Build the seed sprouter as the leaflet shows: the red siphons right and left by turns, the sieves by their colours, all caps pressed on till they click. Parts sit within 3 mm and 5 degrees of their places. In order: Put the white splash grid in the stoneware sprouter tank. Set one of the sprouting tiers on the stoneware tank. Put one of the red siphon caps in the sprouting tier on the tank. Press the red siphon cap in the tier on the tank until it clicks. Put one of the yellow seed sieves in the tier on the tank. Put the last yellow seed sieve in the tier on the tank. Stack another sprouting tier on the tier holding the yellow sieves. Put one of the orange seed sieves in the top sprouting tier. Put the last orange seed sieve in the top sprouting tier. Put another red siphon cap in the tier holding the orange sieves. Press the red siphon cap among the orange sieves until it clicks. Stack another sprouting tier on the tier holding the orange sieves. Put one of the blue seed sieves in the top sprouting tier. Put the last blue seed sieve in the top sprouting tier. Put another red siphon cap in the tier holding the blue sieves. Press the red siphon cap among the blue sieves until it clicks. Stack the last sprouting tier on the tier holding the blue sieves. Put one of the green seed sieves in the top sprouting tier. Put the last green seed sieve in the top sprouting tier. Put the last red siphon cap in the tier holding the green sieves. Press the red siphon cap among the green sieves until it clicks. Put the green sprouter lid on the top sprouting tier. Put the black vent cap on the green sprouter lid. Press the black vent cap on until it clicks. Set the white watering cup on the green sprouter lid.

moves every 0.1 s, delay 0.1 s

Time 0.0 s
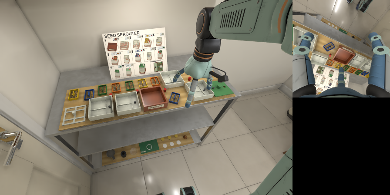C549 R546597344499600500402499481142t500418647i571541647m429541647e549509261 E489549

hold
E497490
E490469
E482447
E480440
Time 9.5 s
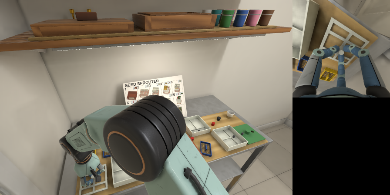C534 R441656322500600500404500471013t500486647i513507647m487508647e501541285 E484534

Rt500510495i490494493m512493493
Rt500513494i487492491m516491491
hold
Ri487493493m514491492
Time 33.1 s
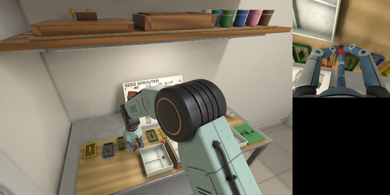C534 R484652359500600500400500498014t500485646i513507646m488507647e521539299 E484534

R500475499
R500484500
hold
hold
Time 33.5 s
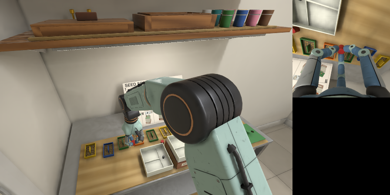C534 R484641359500600500400500498014t500485646i513507646m488507647e523535295 E484534

hold
R500500500
R501499500
R506498500501502500500
R514496500501504500500
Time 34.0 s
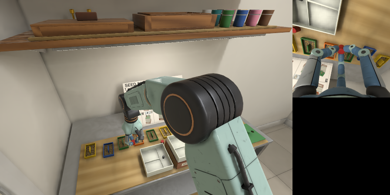C534 R484641359500600500400500498014t500485646i513507646m488507647e523535295 E484534

R527491499500507500500
R539487500500510500500
R549486500500513500500
R553487500500514499500
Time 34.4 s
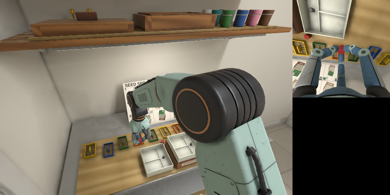C534 R495637359500600501400500508014t500485646i513507646m488507647e529531292 E484534

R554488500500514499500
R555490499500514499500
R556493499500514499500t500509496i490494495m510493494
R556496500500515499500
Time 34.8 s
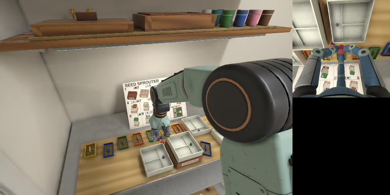C534 R516633359500600501404500527014t500485646i513507646m488507647e539525286 E484534

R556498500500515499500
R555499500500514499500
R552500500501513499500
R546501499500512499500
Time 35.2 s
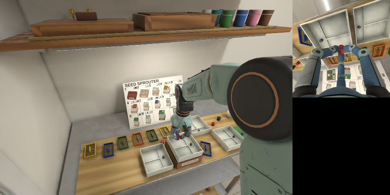C534 R543631359501600501413500549014t500485646i513507646m487507647e546523284 E484534

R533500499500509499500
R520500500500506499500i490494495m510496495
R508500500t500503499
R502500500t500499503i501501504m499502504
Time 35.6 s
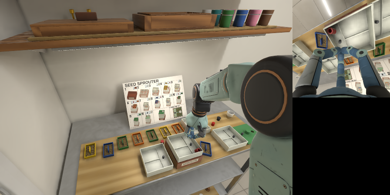C534 R558631359501600501421500561000t500491644i507503643m494502643e550523284 E484534

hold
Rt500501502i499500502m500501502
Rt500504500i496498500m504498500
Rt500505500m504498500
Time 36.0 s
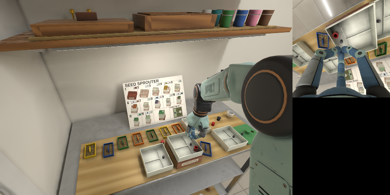C534 R559631359502600501421501562002t500491647i507504647m492504647e550523284 E484534

Rt500502499i497498498m503498498
Rt500505498i493496497m506497497
R500501498500499499500t500504498i494497497m505497497
R500503494499496498500t500498499i500500499m499501499
R500505489499493497500t500490499i509505499m492505499
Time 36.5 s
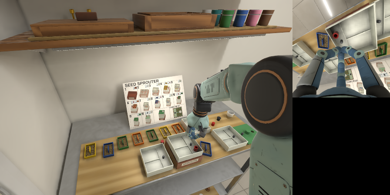C534 R559631358502600501421501561000t500492647i506504647m493504647e550523284 E484534

R500507485498490495500t500487499i512507499m488507499
R501508482497488494500t500489500m490506500
R500507485497490495500
R500505490498493496500
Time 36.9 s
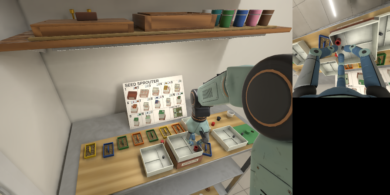C534 R559634352509600499413508549021t500480646i516509646m484509646e549522282 E484534

hold
R500501498
hold
R500500500
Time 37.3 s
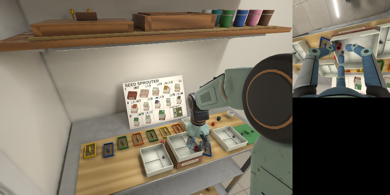C534 R559635349512599498411512544027t500478646i518511646m482511646e548521281 E484534

hold
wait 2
R500505500501501501500
R500509499501503501500
R500511499501503501500
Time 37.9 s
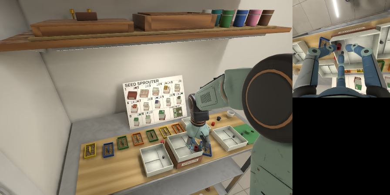C534 R559637349512599498411511545027t500478646i518511646m482511646e548521281 E484534

R500511500501502501500
R500509500501501501500
R501507500
R501507501
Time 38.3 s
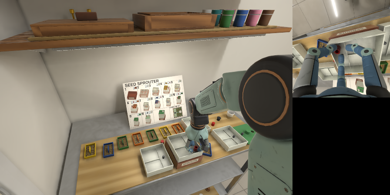C534 R559641349510599499412510547027t500478646i518511646m482511646e549522283 E484534

R501506501
hold
hold
R500500500
hold
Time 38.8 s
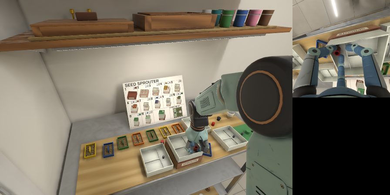C534 R559643349510599499412509547027t500478646i518511646m482511646e549523284 E484534

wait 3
Rt500504500i496498500m504498500
hold
Rt500504500i496498500
Ri499499500
Rt500503499i497498498m504497498
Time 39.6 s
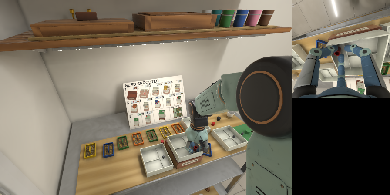C534 R559643349510599499412509547020t500482646i515509646m484509647e549523285 E484534

Ri497498498
Rt500503499i496498499m504497498
hold
Rt500503499i498499500
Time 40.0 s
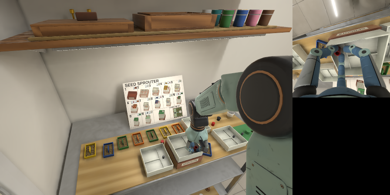C534 R559643349510599499412509547016t500483646i512507645m486509646e549523285 E484534

Rt500504498m504496498
R500498500i499499499
R499495500i499499499m504495498
R499491500
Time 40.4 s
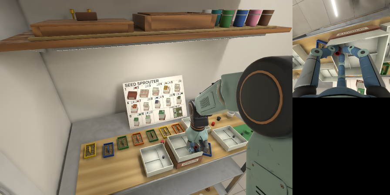C534 R559643349510599499412509547014t500483646i510506645m486510646e549523284 E484534

R498489500
R499485500t500504499
R499478500i499499500m504494498
R500476500
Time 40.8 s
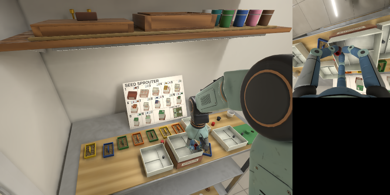C534 R559638349510599499412509547013t500483646i510505644m486509646e548521281 E484534

R500480500
R500488500t500505498i499500499m505494497
R500495500
R500499500
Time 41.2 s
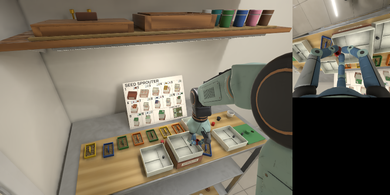C534 R559629349510599500412509547013t500483646i509505644m486509646e548519277 E484534

Ri499500500m505493497
hold
Ri499499500
Rt500506497m505493496
hold
Rm506493496
Ri499500499
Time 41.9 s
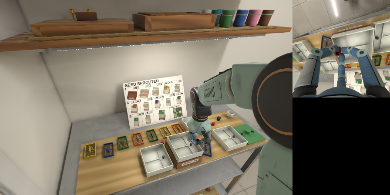C534 R559629349510599499412509547011t500484646i507504643m487509646e548519277 E484534

Rm506492496
R499500500500498500500
R496500499501495499500i499499500
R492499498502489499500
R486498496503481499500m507491496
